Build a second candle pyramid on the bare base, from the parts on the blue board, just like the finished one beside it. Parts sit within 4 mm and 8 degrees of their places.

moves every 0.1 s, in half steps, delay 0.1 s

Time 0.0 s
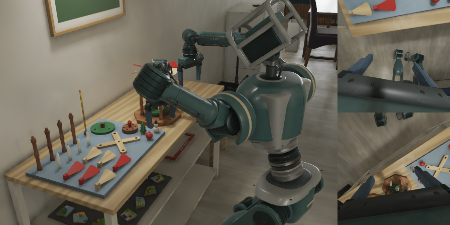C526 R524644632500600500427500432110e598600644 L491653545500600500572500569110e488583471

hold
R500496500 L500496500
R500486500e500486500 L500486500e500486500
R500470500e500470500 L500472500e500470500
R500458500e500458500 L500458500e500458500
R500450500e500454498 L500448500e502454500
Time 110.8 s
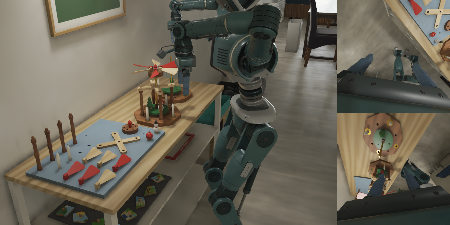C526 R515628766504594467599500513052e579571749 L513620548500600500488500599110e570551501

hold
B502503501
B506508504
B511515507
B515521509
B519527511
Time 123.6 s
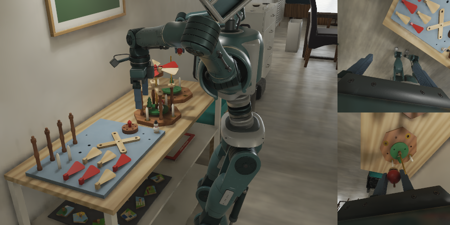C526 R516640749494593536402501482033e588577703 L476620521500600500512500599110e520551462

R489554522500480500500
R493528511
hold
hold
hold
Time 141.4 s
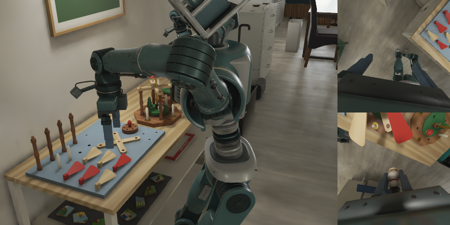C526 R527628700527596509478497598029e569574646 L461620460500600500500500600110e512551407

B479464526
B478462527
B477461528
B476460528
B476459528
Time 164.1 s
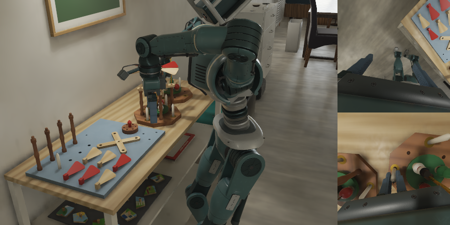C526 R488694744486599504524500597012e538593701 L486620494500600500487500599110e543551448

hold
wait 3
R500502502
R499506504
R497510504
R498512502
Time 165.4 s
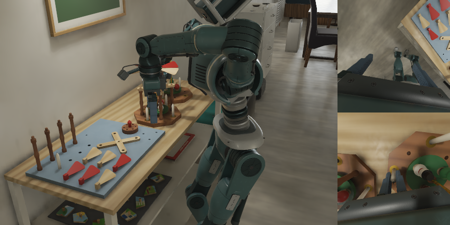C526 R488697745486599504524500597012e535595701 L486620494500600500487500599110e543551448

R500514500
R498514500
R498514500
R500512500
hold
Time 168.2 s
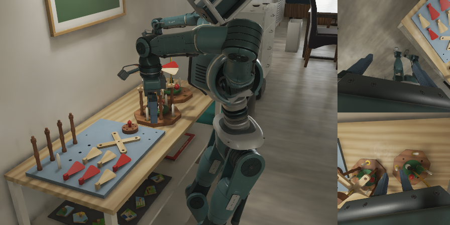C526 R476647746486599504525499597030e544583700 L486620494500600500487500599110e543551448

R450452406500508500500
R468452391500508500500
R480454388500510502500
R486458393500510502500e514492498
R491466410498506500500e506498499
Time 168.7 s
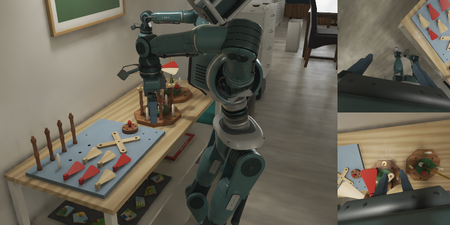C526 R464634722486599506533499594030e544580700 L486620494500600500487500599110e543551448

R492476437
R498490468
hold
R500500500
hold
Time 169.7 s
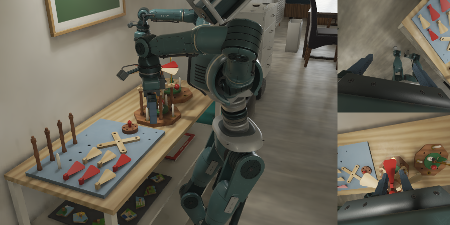C526 R461629705486599505535500594030e543580697 L485620492500600499486501599110e543551446

B521530514
B523533515
B525535516
B525535516
B524534516
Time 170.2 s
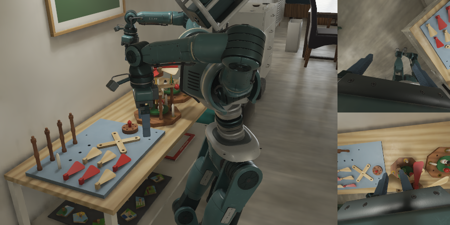C526 R445628683486599504530500595030e528580679 L480620471500600500481500598110e540551428

B522532514
B519528512
B515522510
B511515508
B506508504
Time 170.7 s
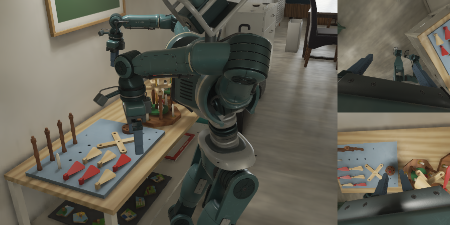C526 R431628659486599504525500597030e514580660 L476620449500600500476500597110e538551410

B503504502
B506506503
B513513507
B520521511
B526527515
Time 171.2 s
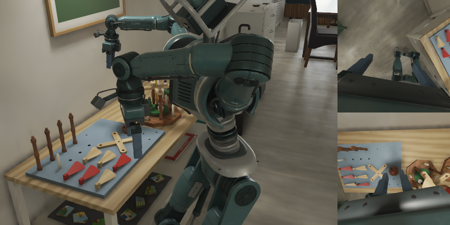C526 R427629653486599503524500597030e509580654 L475620444500600499475501597110e537551405

B530531517
B533534518
B534535518
B533534518
B529531517
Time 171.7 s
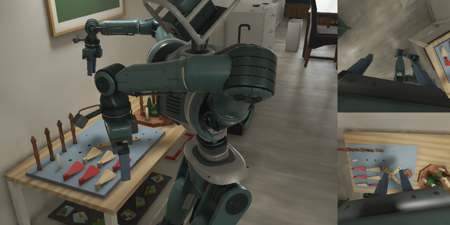C526 R408628626486599503517500598030e490580632 L469620420500600499469500595110e534551385

B525526515
B519520511
B513513507
B506506503
hold
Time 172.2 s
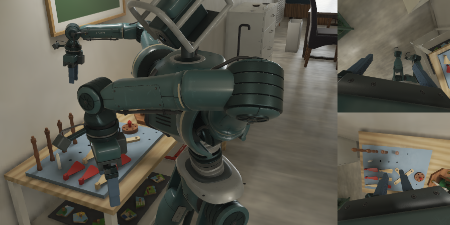C526 R394628603486599502513500599030e476580615 L465620401500600500464500593110e532551370

hold
hold
hold
hold
hold
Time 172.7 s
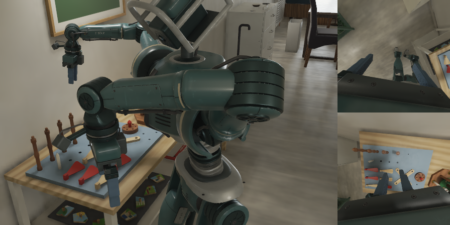C526 R394628603486599502513500599030e476580614 L466620401500600500464500593110e532551369

hold
R493520481500502500500
R485540460
R476562439500504500500
R470576427500506500500
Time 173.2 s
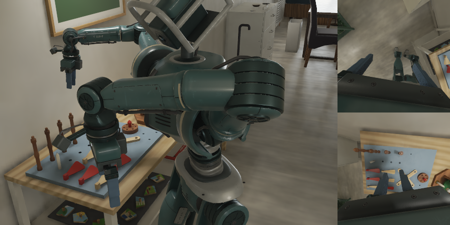C526 R392634598486599502514500599030e474581614 L466620401500600500464500593110e532551369

R469584419500506500500
R469582417500506500500
R469582417500508500500
R467582419500508502500
R470584421498508502500
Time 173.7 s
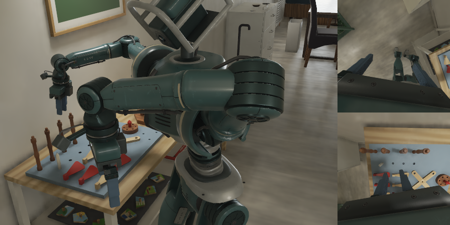C526 R384656576486599503520499598030e459594611 L466620401500600500464500593110e532551369

R470586425498508500500
R476594437
R482600452
R490590473500500502500
R497572490
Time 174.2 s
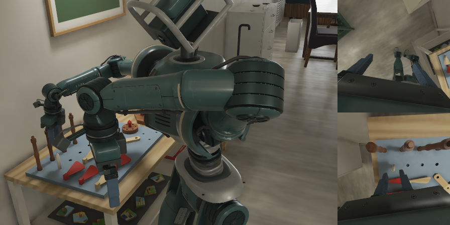C526 R378680560486599503524500597030e446613602 L466620401500600500464500593110e532551369

R500540498
hold
hold
hold
hold
R500518500
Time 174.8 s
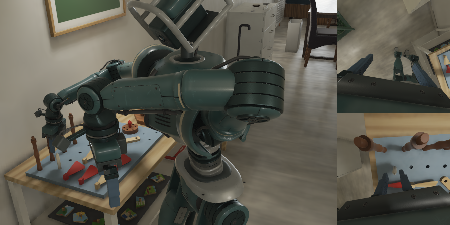C526 R378687559485599503524500597030e445617601 L466620401500600500464500593110e532551369

R502536500
R504550499
R502552500
R502546500
R502534500
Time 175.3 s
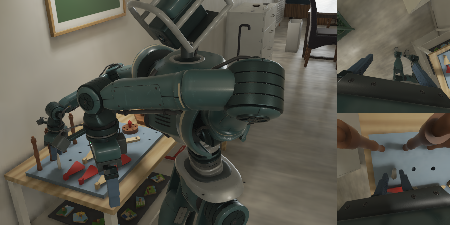C526 R378698559486599503524500597030e445621599 L466620401500600500464500593110e532551369

R500516500e496500497
R500506500500500500469
hold
hold
hold
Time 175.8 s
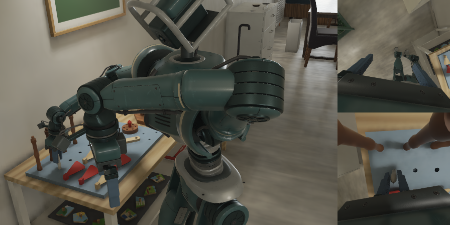C526 R378701559485599503524500597016e444622598 L466620401500600500464500593110e532551369

hold
hold
R500496500
R500476500
R500450502
R501418506500502500500
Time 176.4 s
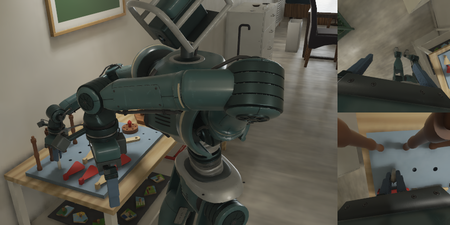C526 R378698559485599504524500597013e444621598 L466620401500600500464500593110e532551369

R504394516500504500500
R510384531500506500500
R516384546500510500500
R522390562500514498500
R526398573500516498500
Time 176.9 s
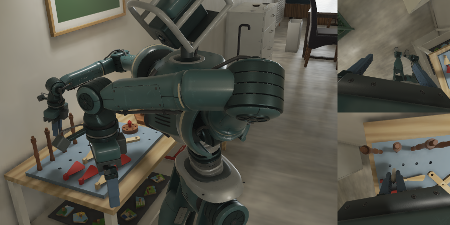C526 R381670567485599504530500595012e449607606 L466620401500600500464500593110e532551369

R529406581500516498500
R531408585500518500500
R531408585500518500500
R529408585500518500500
R529408585500518500500e551458508
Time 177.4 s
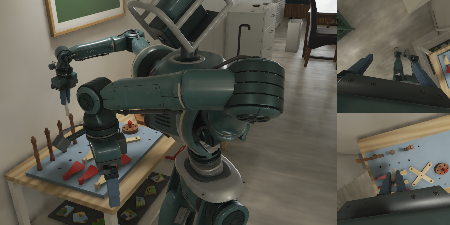C526 R389645589486599506545500589012e464588613 L466620401500600500464500593110e532551369

R529408587502518500500
R531410587502518498500
R531412583500518498500
R525424571500516500500
R519440556500512500500
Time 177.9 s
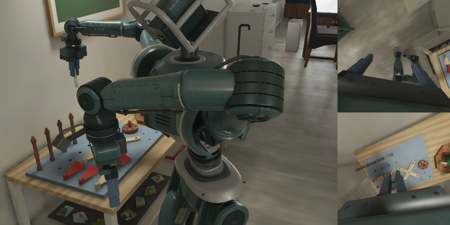C526 R396621611488599508559501581012e476578614 L466620401500600500464500593110e532551369

R510468531
R503490510
hold
hold
B498498498
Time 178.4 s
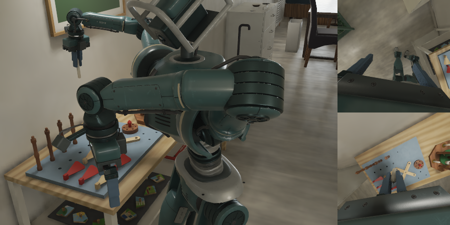C526 R398615617489599509562500579012e478577614 L466620401500600500464500593110e532551369

B494493493
B487487486
B480480479
B474474473
B470470468
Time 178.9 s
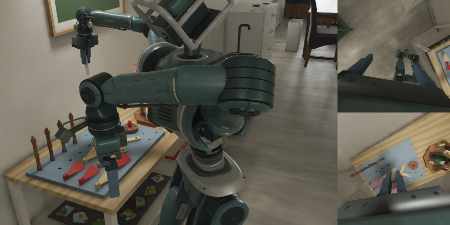C526 R408615630489599510565500576012e485577621 L465620411500600500469500595110e530551375

B468467465
B467466464
B467467465
B470470467
B474474471
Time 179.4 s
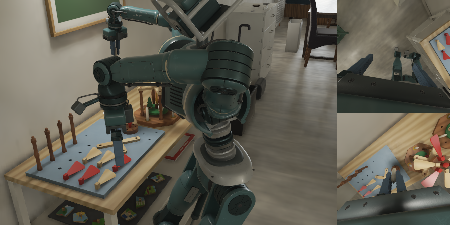C526 R437615666490599510575500567012e512577646 L466620441500600499481501598110e526551396

B479479477
B485485484
B492492491
B497496496
B498495495
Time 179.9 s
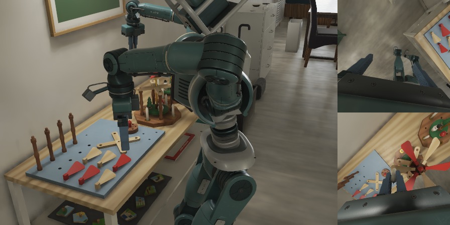C526 R454615682491599511579501562012e530577659 L468620456500600499488501599110e525551409

B495489490
R501502504500502500500 B492481484
R503502506 B489475479
B487471476
B485468473
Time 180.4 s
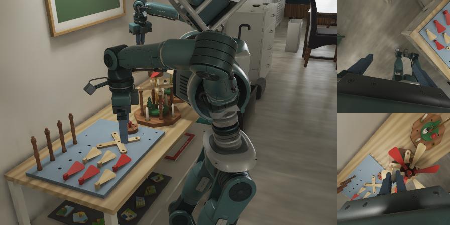C526 R465615695492599512582500557012e538577667 L467620468500600500493500600110e522551417

B484465470
B483464469
B483465469
B484466471
B486469473
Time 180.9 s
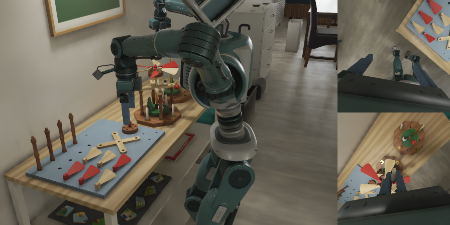C526 R490615721493599513588500547012e560577685 L468620496500600499504501600110e517551439

B487472476
B489477480
B492483485
B495489490
hold
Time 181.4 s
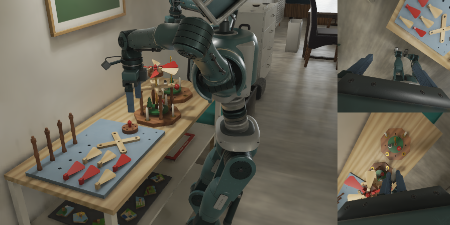C526 R510615738494599513591500541012e578577698 L470620515500600499511501599110e515551455

hold
hold
hold
hold
hold
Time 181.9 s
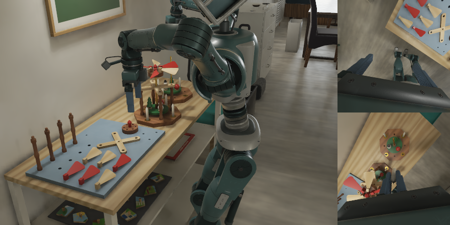C526 R510615738494599513592500540012e579577699 L470620515500600500511500599110e515551457

hold
hold
R511526511500504500500
R523556523500506500500
R532586532500508500500
R537604536500510500500
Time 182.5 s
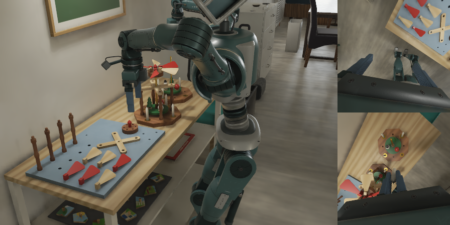C526 R512621740494599513592500538012e581576698 L470620515500600500511500599110e515551457

R535614536500510500500
R532616532502510500500
R530620526502510500500
R525622523500510500500
R519624520500506500500e480534515
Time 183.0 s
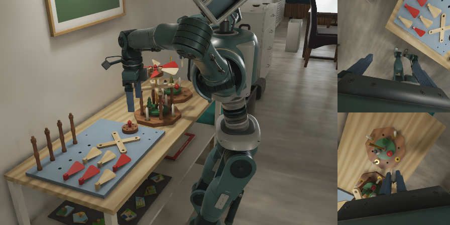C526 R521650749496599514595500530012e582578698 L470620515500600500511500599110e515551457

R514624516
R509624511
R509620505
R504602503
R502576502
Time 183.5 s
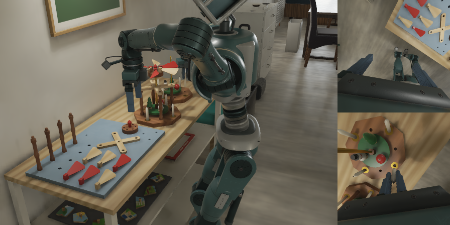C526 R525683753496599514596500527012e573588703 L470620515500600500511500599110e515551457

R502540500
hold
hold
R500498500
hold
